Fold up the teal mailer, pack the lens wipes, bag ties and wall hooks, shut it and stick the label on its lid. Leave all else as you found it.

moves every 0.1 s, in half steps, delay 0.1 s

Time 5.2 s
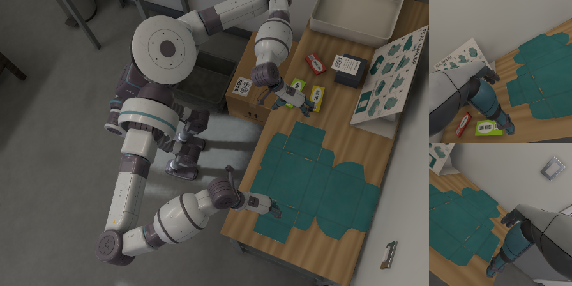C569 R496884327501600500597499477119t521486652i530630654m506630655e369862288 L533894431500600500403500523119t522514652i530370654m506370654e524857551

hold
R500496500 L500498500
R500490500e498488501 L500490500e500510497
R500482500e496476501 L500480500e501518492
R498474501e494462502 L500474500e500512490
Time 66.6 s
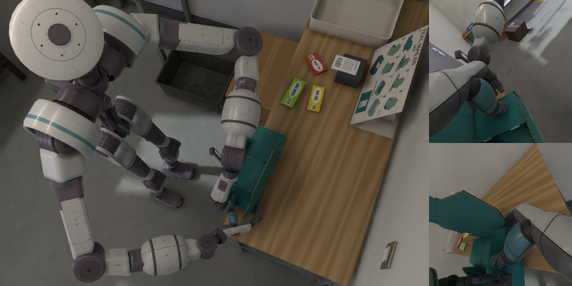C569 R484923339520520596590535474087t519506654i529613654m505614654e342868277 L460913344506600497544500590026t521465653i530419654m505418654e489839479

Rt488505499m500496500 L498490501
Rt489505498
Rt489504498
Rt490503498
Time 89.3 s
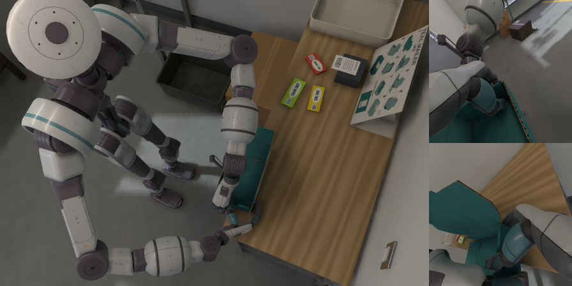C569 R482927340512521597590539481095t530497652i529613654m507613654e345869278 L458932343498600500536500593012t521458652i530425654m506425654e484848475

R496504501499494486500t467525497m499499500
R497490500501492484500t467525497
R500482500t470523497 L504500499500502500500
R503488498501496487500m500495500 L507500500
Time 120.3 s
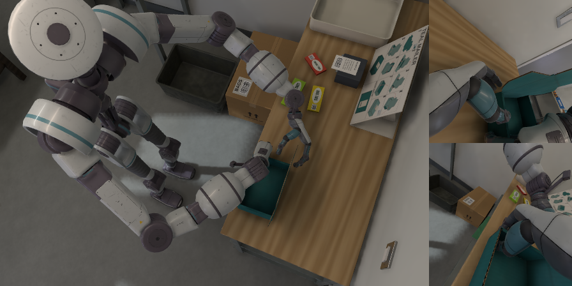C569 R503931390504600499538500593008t521543653i530571654m506572653e401868302 L530917388442520421421466550073t521489653i530396655m506396655e460864517

R499464498498500497500t500496500i500505500m500505500 L511496539498494497500
R499432498t500490501i500510501m500509501 L512494551497490492500e480492540
R498416497500502500500t501488501i500511501m500510501 L508492558500488490500
R496418491502506503500t501492501 L507484560503490488500
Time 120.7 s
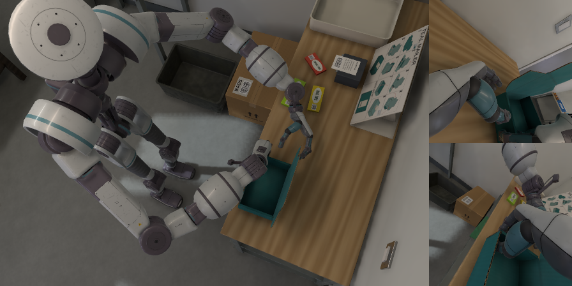C569 R502920389507600497538500593020t521538653i529578654m506579654e402864298 L533916397446521418417469547073t521489653i530396655m506396655e457862525

R486432468507520510500i500503500 L498480561513494481500
R479446444511536515500t500499500e462482451 L491470559524498472500
R469456424514548519500 L481462556534502468500
R462462411518556521500i500501500 L478460551537504466500
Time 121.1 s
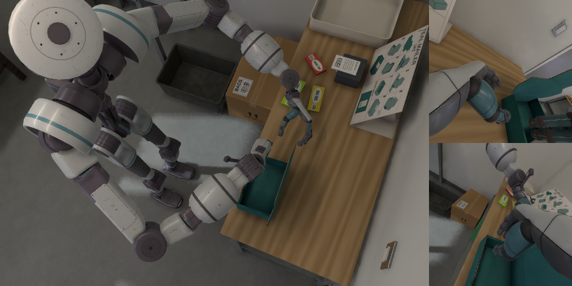C569 R499906381499600503556498583031t521532653i529583654m506584654e394860288 L533912410455540420411479540073t521489653i530396655m506396655e455848541

R461470402520556520500 L483464545532504469500
R460480395523552518500 L492472536529504476500e513412538
R461490387527546513500 L499480528529504479500
R461496380529542509500 L503480525531504477500
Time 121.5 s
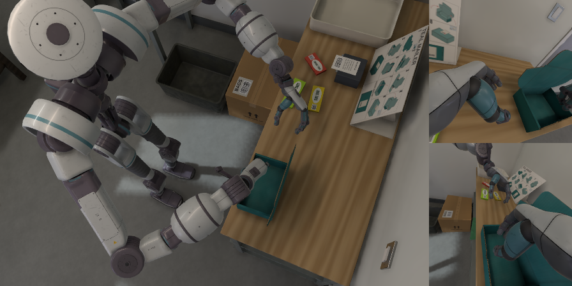C569 R490900360490597521584497554031t521532653i529584655m506584654e372858276 L530906420465567435408489538073t521489653i530396655m506396655e457828551

R458500375530542507500e378476453 L507484522532504479500
R456500373530542507500 L513486521530502480500
R456502373529542506500 L515490517529502481500
R456506376531542505500 L515496514525502484500
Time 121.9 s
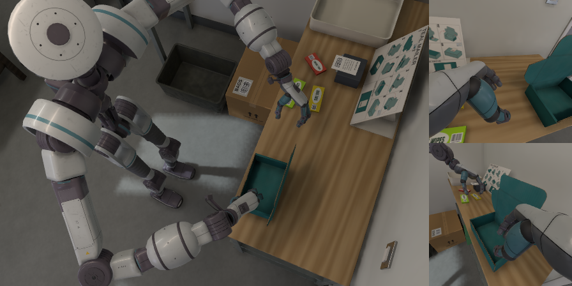C569 R481898334496589545597493523032t521532653i529584655m506584654e347853267 L532903425476585452407495537073t521489653i530396655m506396655e458823552

R456502376532542506500 L518494511524502485500
R455502374530542507500 L517496510522502486500
R455504374530542507500e414456484 L514496509523502488500
R457504385529540506500e427460489 L514496509522500489500
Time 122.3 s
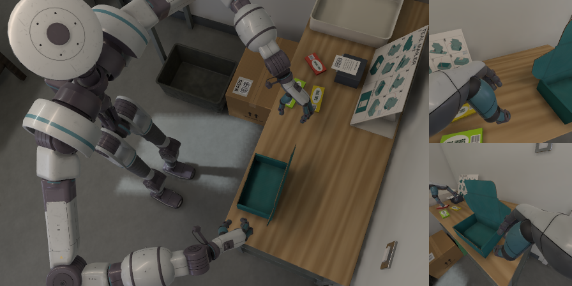C569 R472898308509576564599496490032t521532653i529584655m506584654e326845263 L536903429486594468407499538073t521489653i530396655m506396655e460823550

R474502427517524503500e456476495 L509496506513500491500
R492502476506508501500
hold
hold
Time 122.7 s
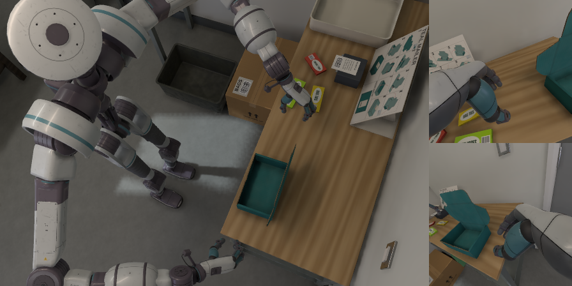C569 R467898295518569570597500475032t521532653i529584655m506584654e320842262 L538902430491597476408501538073t521489653i530396655m506396655e460823550

hold
hold
L499498498
L499498498
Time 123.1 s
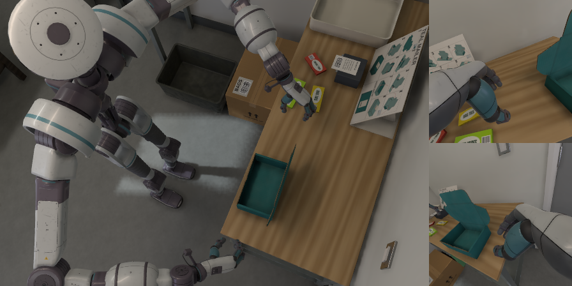C569 R468898295518569570597500475032t521532653i529584655m506584654e320841262 L538902430491597476408501538073t521489653i530396655m506396655e460823550

R500500500
hold
hold
hold
